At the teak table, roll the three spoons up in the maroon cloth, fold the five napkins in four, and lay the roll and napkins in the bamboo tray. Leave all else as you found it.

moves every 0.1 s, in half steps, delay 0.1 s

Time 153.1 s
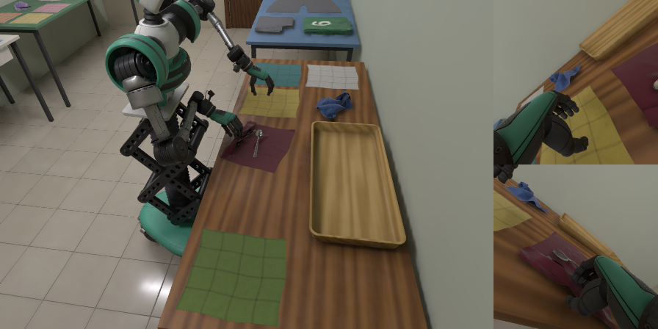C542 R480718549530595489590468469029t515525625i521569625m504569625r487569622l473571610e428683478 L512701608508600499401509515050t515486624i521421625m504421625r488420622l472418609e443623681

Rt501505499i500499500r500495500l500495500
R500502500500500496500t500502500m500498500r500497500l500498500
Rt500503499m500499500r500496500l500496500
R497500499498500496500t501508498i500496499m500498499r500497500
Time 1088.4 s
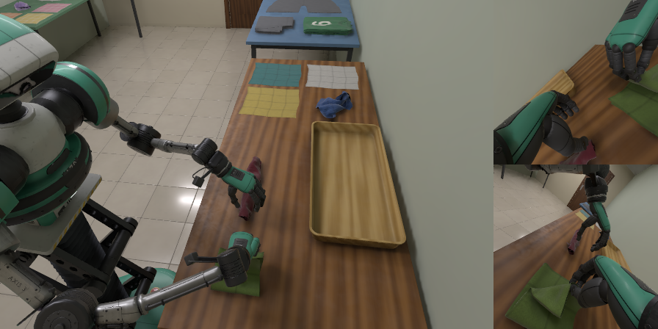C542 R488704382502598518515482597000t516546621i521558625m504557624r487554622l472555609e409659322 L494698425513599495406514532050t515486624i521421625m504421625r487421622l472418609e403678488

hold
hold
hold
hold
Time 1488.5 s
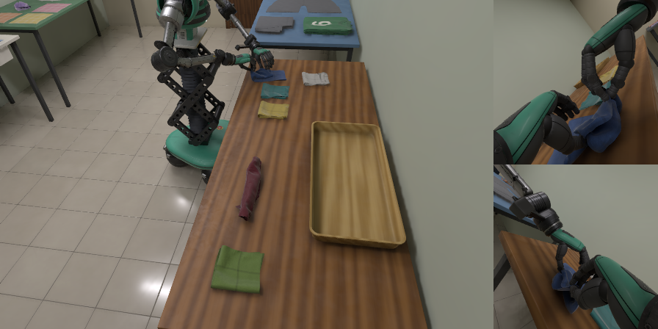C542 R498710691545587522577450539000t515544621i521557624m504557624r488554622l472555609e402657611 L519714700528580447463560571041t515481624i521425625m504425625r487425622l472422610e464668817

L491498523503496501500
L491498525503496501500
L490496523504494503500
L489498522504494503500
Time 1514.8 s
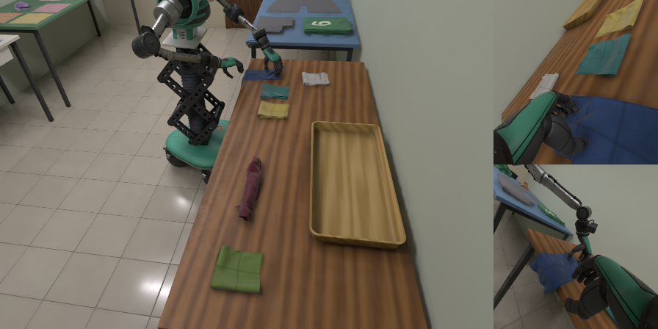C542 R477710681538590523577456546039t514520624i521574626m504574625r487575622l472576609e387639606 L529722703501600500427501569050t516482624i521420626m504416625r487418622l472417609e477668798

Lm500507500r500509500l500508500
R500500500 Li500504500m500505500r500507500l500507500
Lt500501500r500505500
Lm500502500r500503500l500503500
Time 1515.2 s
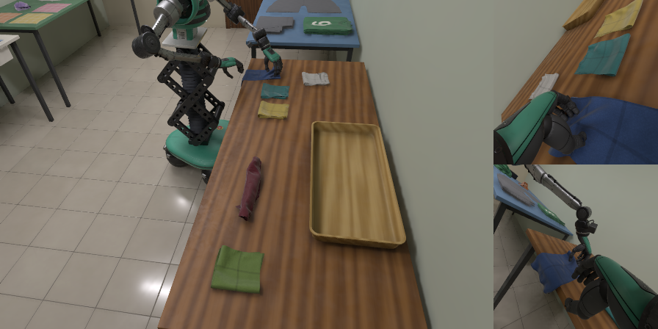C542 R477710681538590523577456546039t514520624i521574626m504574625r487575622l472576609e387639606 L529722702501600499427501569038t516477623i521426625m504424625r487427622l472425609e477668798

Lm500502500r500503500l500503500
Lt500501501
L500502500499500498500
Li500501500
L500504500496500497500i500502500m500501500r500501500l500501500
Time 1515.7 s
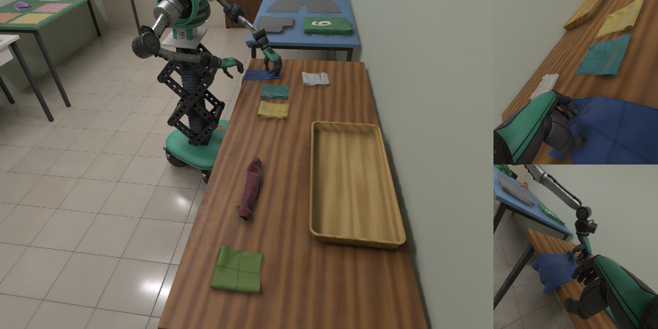C542 R477710681538590523577456546039t514520624i521574626m504574625r487575622l472576609e387639606 L529722702501600499427502569037t516479624i521427625m504426625r487432622l472430609e477668798

L500506500493502495500
L500508500492502493500r500502500l500502500
L500510500494502492500m500501500
L503512501494502492500t500499500
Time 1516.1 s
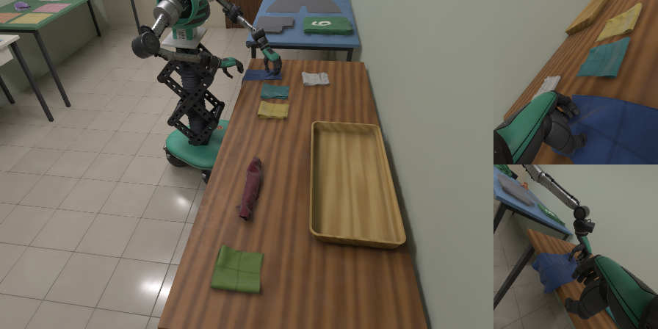C542 R477710681538590523577456546039t514520624i521574626m504574625r487575622l472576609e387639606 L529721702505600495428507569037t515480624i521429625m504427625r487433622l472431609e476669799

L503514501495502494500
L504516500495502496500t500503500i500494500m500495500r500489500l500489500
L508516498496502497500t500510500i500488500m500489500r500488500l500485500
L510516497t500514500i500486500m500487501r500482500l500482500
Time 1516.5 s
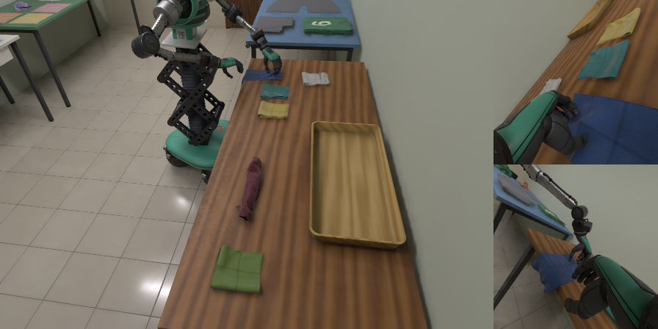C542 R477710681538590523577456546039t514520624i521574626m504574625r487575622l472576609e387639606 L529721702508599492430511570042t515483624i521426625m504425625r487429622l472426610e475669801

L512516498499504498500t500515500r500489500
L514516497499506498500t500513500m500495500r500492500l501495499
L517518498499506498500t499512500
L518518500499506498500
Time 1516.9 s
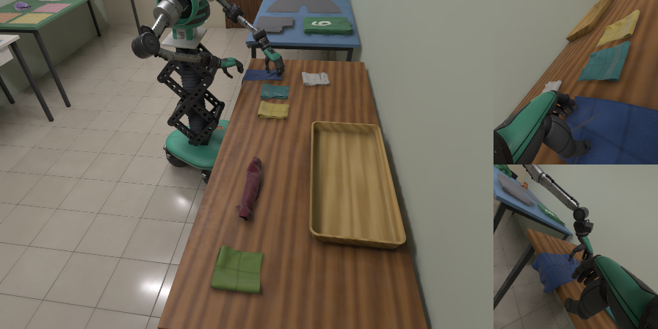C542 R477710681538590523577456545039t514520624i521574626m504574625r487575622l472576609e387639606 L532721700508599491432511572065t517494624i521414625m504414625r487414622l472412609e476668799

L518518500499508498500t496506500l500499500
L520518499499508498500t494502500
L521518498498506496500t493499500
L521518501498506496500t493495500
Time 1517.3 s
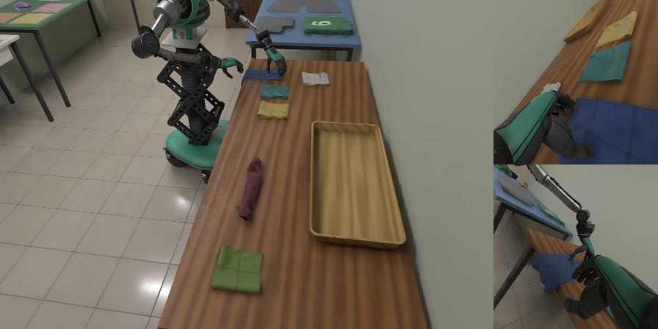C542 R477710681538590523577456546039t514520624i521574626m504574625r487575622l472576609e387639606 L535721699506599492435510575074t519503624i521414625m504413625r487414622l473411609e479667797

L518518500498506496500t493492500
L516518501496506497500t493490500
L512518501t494489500
L507518501t495488500
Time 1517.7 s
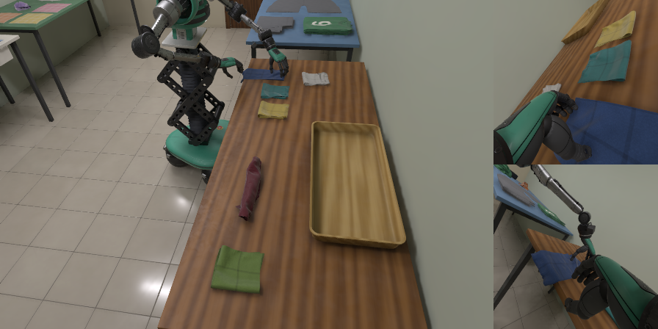C542 R477710681538590523577456546039t514520624i521574626m504574625r487575622l472576609e387639606 L537721698506599492437510577072t514500624i521414625m504413625r487414622l473411609e481665796

Lt497488500
L505516502t498488500
Lt499488500
Lt500488500
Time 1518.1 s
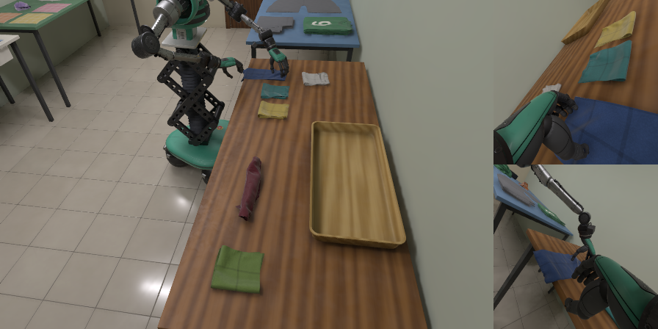C542 R477710681538590523577456546039t514520624i521574626m504574625r487575622l472576609e387639606 L537721698506599492437510577067t512496624i521414625m504413625r487414622l473411609e481665796

Lt501489501
L503516501t502489501
L503516501498502496500
Lt503489501
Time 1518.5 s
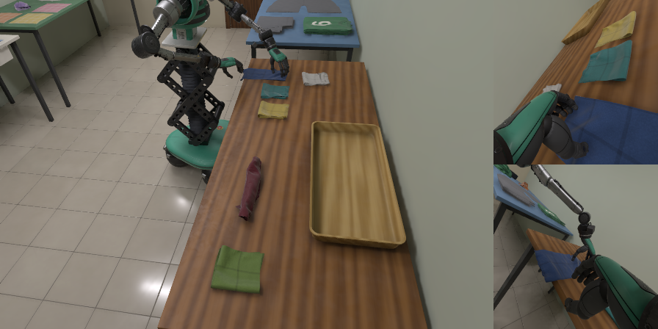C542 R477710681538590523577456546039t514520624i521574626m504574625r487575622l472576609e387639606 L538721698506599492438511577065t512494624i521414625m504413625r487414622l473411609e481665796

hold
Lt503490501
Lt503489500
L502512499t504489500
L502510499
L503504496
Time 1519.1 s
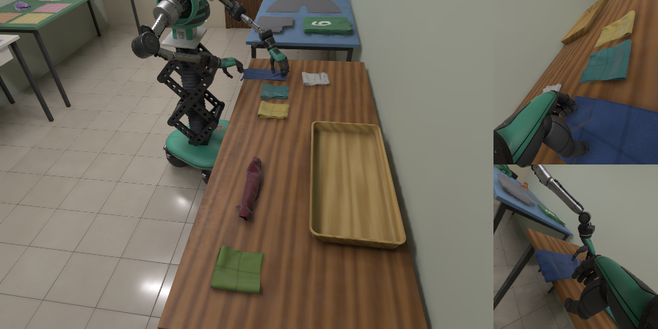C542 R477710681538590523577456546039t514520624i521574626m504574625r487575622l472576609e387639606 L538721699507599492438510578063t513491624i521414625m504413625r487414622l473411609e481665796

L502502499t503495500
L504502498t503498500
L506502499t502501500
L508502498497498499500t501502500
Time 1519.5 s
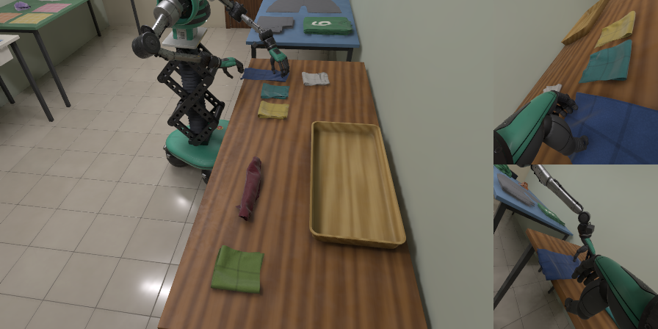C542 R477710681538590523577456546039t514520624i521574626m504574625r487575622l472576609e387639606 L538721698507599491438511578056t516485624i521414625m504413625r487414622l473411609e481665796

L510502497t500503500
L510502497t499504500
L511502499499498498500t499504500
L511502499t498504500
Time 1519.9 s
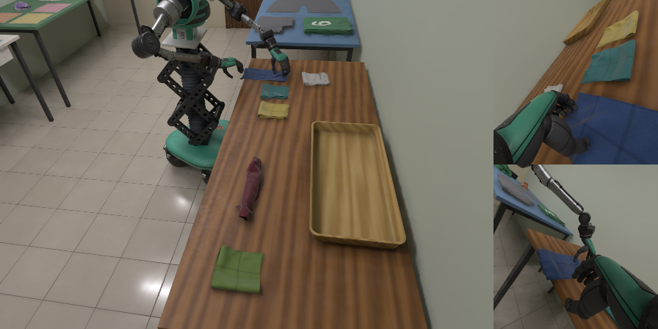C542 R477710681538590523577456546039t514520624i521574626m504574625r487575622l472576609e387639606 L540721698507599491438512577060t518488624i521414625m504413625r487414622l473411609e481665795

Lm500501500l500501500
L504496500t497502501
L503486501i500501500r500501500
L504476503497500499500t497501500m500501500
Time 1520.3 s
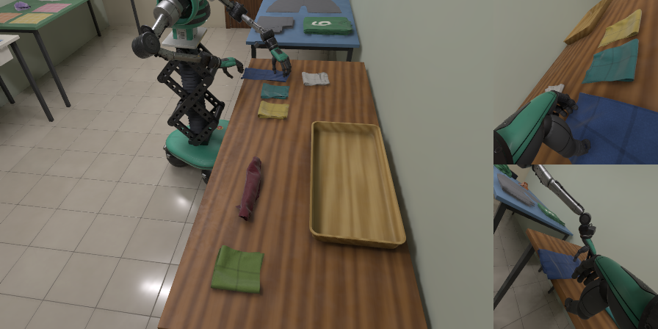C542 R477710681538590523577456546039t514520624i521574626m504574625r487575622l472576609e387639606 L541721698507599491437512577063t516492624i521414625m504414625r487414622l473412609e481665795

L501468502t499500500r500504500l500503500
L499470503497500499500t501494500i500503500m500502500r500505500l500505500
Rl500501500 L495474503498500496500t501499500i500502500m500502500r500501500l500501500
R503500501498500501500 L489480510498500496500m500501500e498494522
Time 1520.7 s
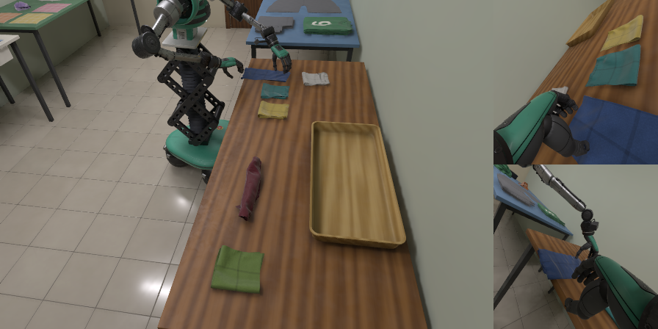C542 R477710681538590523577456546039t514520624i521574626m504574625r487575622l472576609e387639606 L541715698508599489437513576062t514492625i521415625m504415625r487417622l473415609e482664796

R507498505t501499501i500501500m500501500r500501500 L477484517496498497500t500495499i500504500m500503500r500499500l500499500e490498532
R513498511 L461486525494498497500t500498499i500501500m500502500
R517498516499500503500t500499500l501501500 L443490534493496495500t500496500i500503500r500502500l500502500
R521496518 L432488542492496493500t500501500i500500499m500501500
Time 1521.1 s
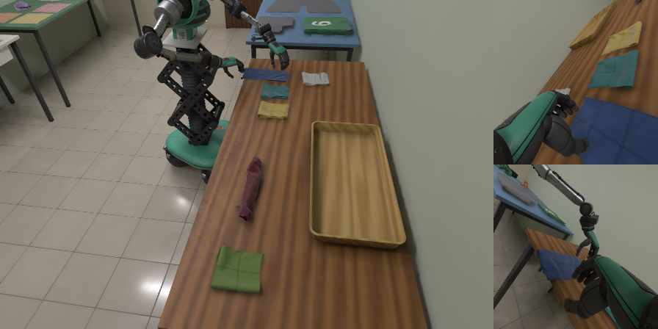C542 R479710682537590522578457546041t515519625i521575626m504575626r487575622l472577609e390639605 L537712701511599487437517575054t515487624i521419625m504418625r487416622l473415609e480663802

R522494520497500504500t500499500i500501500m500501500r500501500l500501500 L423490547492496493500t500499500i500501500r500503500l500502500
R522496520497500504500t500499500 L417490548492496493500t500495500i500502500m500502500
R525496521l500501500 L415492549492494493500t501500500i500500501m499500500r500502500l500502500
R525496521499500503500 L417492548492494493500t500495500i500503500m500502500
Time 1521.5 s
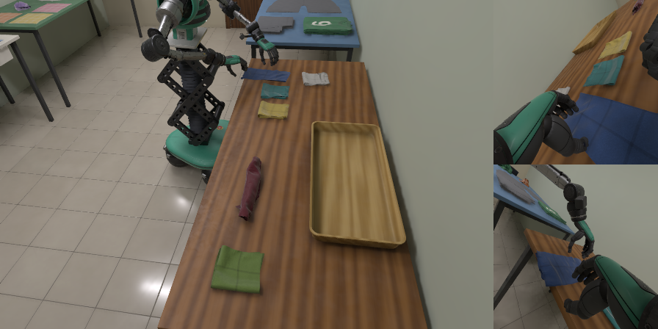C542 R483709685535591520579459546042t515518625i521576626m504576626r487576622l472578609e397642604 L522709710517597482435525572052t515486624i521420625m504419625r487419622l473417609e468666816

R522496520499500503500t500499500m500501500 L422494545492496493500t499500500i500501500m500501500r500502499
R520496517499500503500 L430496539493498495500t500497500i500502500l500501500e444484552
R516498514499500503500i500501500r500501500l500501500 L442498532495498496500t500493499i500504500m500503500r500502500l500502500e456484541
R512498510 L460498523496498497500t501500500i500501500e467486528
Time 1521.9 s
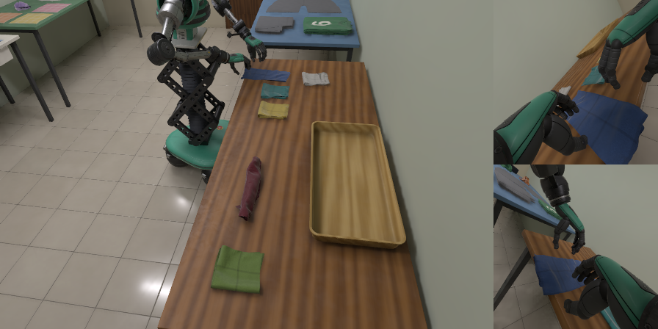C542 R487709689533592519580461547044t515517625i521576626m504577626r487576622l473579609e402647605 L507708718522595477434532568048t515483624i521422625m504420625r487421621l473419609e454664828

R506498508 L476498515t500501500e479492516
L488498506i500499500e490496507
Le498500501
Lt500501500
